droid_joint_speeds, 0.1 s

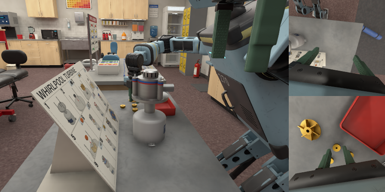R joints 121 48 -103 109 86 -78 8, 489 -226 40, 0 0 -100, -81 59 0, 36. L joints 60 121 1 122 131 -100 28, 295 418 348, 0 0 -100, 0 100 0, 110. Torso joints 347. Base. Camera 408 682 375, 3 -95 -32, -100 -4 1

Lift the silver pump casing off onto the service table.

[0.10, 0.03, 0.08, 0.04, 0.10, -0.12, 0.11, 0.67, 0.02, 0.00, -0.01, 0.00, 0.00, -0.01, 0.00, 0.00, 0.000, 0.000, 0.000, 0.00]
